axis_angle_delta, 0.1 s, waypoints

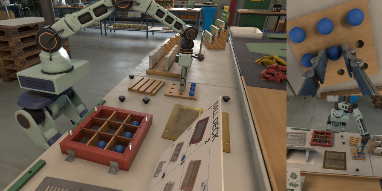R 602 292 42, 0 0 -100, 0 -100 0, 32. Base. Camera 714 -733 500, -28 84 -46, 95 32 0

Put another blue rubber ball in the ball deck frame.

position: 0.0 0.0 0.1; rotation: -0.49 0.23 0.84 0.9; gripper: 2.3
